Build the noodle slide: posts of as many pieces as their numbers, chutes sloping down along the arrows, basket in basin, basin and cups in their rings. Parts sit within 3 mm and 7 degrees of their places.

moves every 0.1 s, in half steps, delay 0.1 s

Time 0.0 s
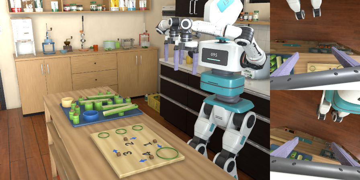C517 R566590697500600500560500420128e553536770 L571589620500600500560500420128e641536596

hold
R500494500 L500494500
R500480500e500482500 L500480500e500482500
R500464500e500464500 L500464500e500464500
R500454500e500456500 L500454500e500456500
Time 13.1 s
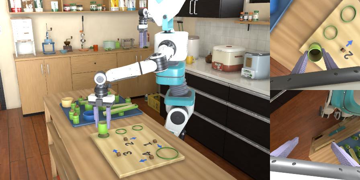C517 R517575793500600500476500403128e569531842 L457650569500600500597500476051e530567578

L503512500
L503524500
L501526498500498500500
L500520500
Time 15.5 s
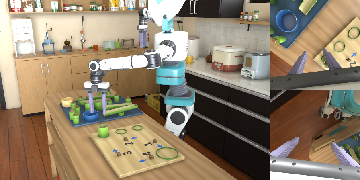C517 R517575793500600500476500403128e569531842 L447639598501600500597499477058e517561582

L466502599
L464504597
L463504596
L464506597
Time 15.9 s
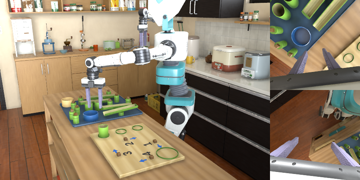C517 R517575793500600500476500403128e569531842 L440639617501600500597499477058e507559588

L464508597
L465508596
L464510597e441490561
L464514595500500503500
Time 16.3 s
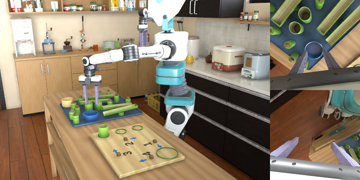C517 R517575793500600500476500403128e569531842 L432641639501600500597499477058e493557599

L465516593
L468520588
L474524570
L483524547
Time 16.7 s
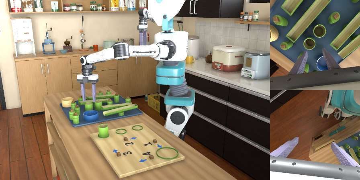C517 R517575793500600500476500403128e569531842 L424645662500600500597500477058e479558617

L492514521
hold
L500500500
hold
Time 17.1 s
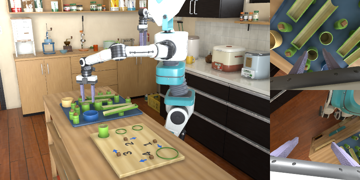C517 R517575793500600500476500403128e569531842 L422648666500600500597500477058e478559620

L497498498
L484492491
L475486484
L472496485
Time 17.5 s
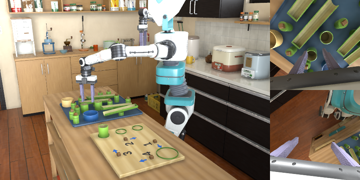C517 R517575793500600500476500403128e569531842 L421647665500600500597500477058e478559620

L475510484
L485512489
hold
hold
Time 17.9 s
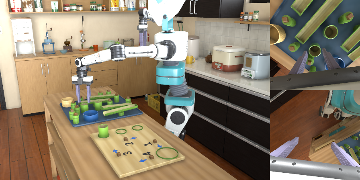C517 R517575793500600500476500403128e569531842 L416648662500600500597500477058e476560622

hold
hold
hold
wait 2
L500528500
